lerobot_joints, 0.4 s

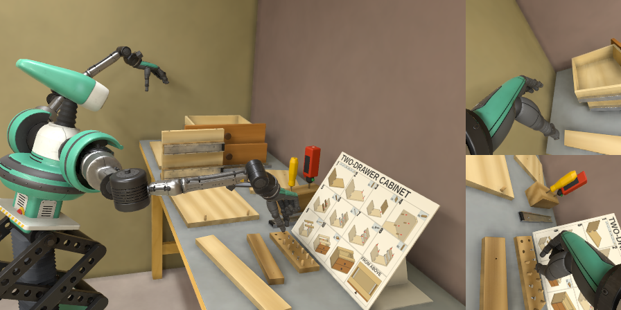R joints 100 110 -75 74 114 -60 -62, 398 -737 76, 14 -30 -94, 96 26 6, 7, tips 15 31 124, 16 62 125, 6 44 74, -10 41 66, -22 39 60. L joints 135 39 -85 47 95 -68 6, 744 313 317, 24 -18 -95, -96 7 -26, 96, tips 15 12 123, 21 -106 124, 4 -106 125, -13 -107 122, -28 -104 102. Torso joints 115. Base. Camera -582 -1399 646, 71 64 -30, 68 -73 5
{"right_j1.pos": 99.5, "right_j2.pos": 110.0, "right_j3.pos": -74.5, "right_j4.pos": 73.9, "right_j5.pos": 113.7, "right_j6.pos": -59.5, "right_j7.pos": -61.6, "right_grip.pos": 7, "right_thumb_x.pos": 14.9, "right_thumb_y.pos": 31.3, "right_thumb_z.pos": 124.4, "right_index_x.pos": 15.5, "right_index_y.pos": 61.9, "right_index_z.pos": 125.3, "right_middle_x.pos": 6.2, "right_middle_y.pos": 44.0, "right_middle_z.pos": 74.3, "right_ring_x.pos": -9.9, "right_ring_y.pos": 40.7, "right_ring_z.pos": 66.2, "right_little_x.pos": -21.5, "right_little_y.pos": 38.8, "right_little_z.pos": 59.6, "left_j1.pos": 135.0, "left_j2.pos": 39.2, "left_j3.pos": -85.0, "left_j4.pos": 46.5, "left_j5.pos": 95.0, "left_j6.pos": -68.0, "left_j7.pos": 6.4, "left_grip.pos": 100, "left_thumb_x.pos": 15.1, "left_thumb_y.pos": 12.0, "left_thumb_z.pos": 123.1, "left_index_x.pos": 21.1, "left_index_y.pos": -105.7, "left_index_z.pos": 124.2, "left_middle_x.pos": 4.0, "left_middle_y.pos": -106.2, "left_middle_z.pos": 125.3, "left_ring_x.pos": -12.5, "left_ring_y.pos": -106.9, "left_ring_z.pos": 121.5, "left_little_x.pos": -28.1, "left_little_y.pos": -104.4, "left_little_z.pos": 102.2, "t1.pos": 114.7, "forward.pos": 0.0, "left.pos": 0.0, "turn_left.pos": 0.0}

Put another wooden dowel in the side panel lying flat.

{"right_j1.pos": 99.6, "right_j2.pos": 110.4, "right_j3.pos": -77.5, "right_j4.pos": 74.4, "right_j5.pos": 115.4, "right_j6.pos": -57.0, "right_j7.pos": -62.9, "right_grip.pos": 7, "right_thumb_x.pos": 14.8, "right_thumb_y.pos": 31.1, "right_thumb_z.pos": 124.5, "right_index_x.pos": 15.5, "right_index_y.pos": 61.9, "right_index_z.pos": 125.4, "right_middle_x.pos": 6.2, "right_middle_y.pos": 44.0, "right_middle_z.pos": 73.8, "right_ring_x.pos": -9.9, "right_ring_y.pos": 40.7, "right_ring_z.pos": 66.3, "right_little_x.pos": -21.3, "right_little_y.pos": 38.7, "right_little_z.pos": 59.5, "left_j1.pos": 135.0, "left_j2.pos": 39.2, "left_j3.pos": -85.0, "left_j4.pos": 46.6, "left_j5.pos": 95.0, "left_j6.pos": -68.0, "left_j7.pos": 6.4, "left_grip.pos": 100, "left_thumb_x.pos": 15.1, "left_thumb_y.pos": 12.0, "left_thumb_z.pos": 123.1, "left_index_x.pos": 21.1, "left_index_y.pos": -105.7, "left_index_z.pos": 124.2, "left_middle_x.pos": 4.0, "left_middle_y.pos": -106.2, "left_middle_z.pos": 125.3, "left_ring_x.pos": -12.5, "left_ring_y.pos": -106.9, "left_ring_z.pos": 121.5, "left_little_x.pos": -28.1, "left_little_y.pos": -104.4, "left_little_z.pos": 102.2, "t1.pos": 114.7, "forward.pos": 0.0, "left.pos": -0.1, "turn_left.pos": 0.0}
